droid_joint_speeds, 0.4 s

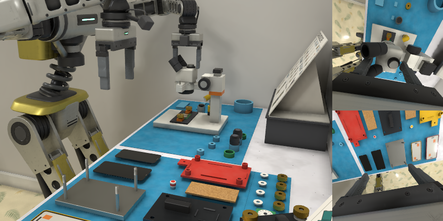R joints 94 68 -77 114 -81 105 -132, 380 -300 1037, 0 0 -100, 0 -100 0, 110. L joints 111 65 -107 121 98 -87 144, 372 264 981, 1 0 -100, 100 1 1, 78. Torso joints 401. Base. Camera 774 -1021 1211, -34 89 -30, 93 36 1

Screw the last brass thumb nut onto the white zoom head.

[0.00, 0.00, 0.00, 0.00, 0.00, 0.00, 0.00, 0.00, 0.16, -0.02, 0.16, -0.07, 0.21, -0.24, -0.02, 0.29, 0.000, 0.000, 0.000, 0.000]
